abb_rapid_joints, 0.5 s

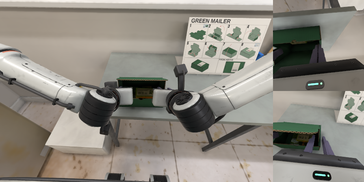R joints 115 23 -126 138 -141 81 130, 459 -105 99, 77 0 -64, -3 -100 -4, 32. L joints 98 27 -111 135 37 -92 118, 460 88 96, 76 1 -65, -4 100 -4, 2. Torso joints 258. Base. Head 2 50. Camera 147 3 463, 64 2 -77, 3 -100 0
T_ROB_R: MoveAbsJ [114.6,23.3,-126.4,137.7,-140.7,80.6,129.9], vmax, fine, tool0;
T_ROB_R: g_MoveTo 32.0;
T_ROB_L: MoveAbsJ [98.1,26.7,-110.6,134.8,37.1,-92.1,117.7], vmax, fine, tool0;
T_ROB_L: g_MoveTo 2.0;
Set_torso [258.2];
Set_base [0.0,0.0,0.0];
Set_head [1.9,50.0];

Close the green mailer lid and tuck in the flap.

T_ROB_R: MoveAbsJ [124.3,33.5,-119.1,136.6,-112.5,71.2,110.2], vmax, fine, tool0;
T_ROB_L: MoveAbsJ [98.0,26.6,-110.7,134.8,36.7,-92.3,117.9], vmax, fine, tool0;
T_ROB_L: g_MoveTo 0.0;
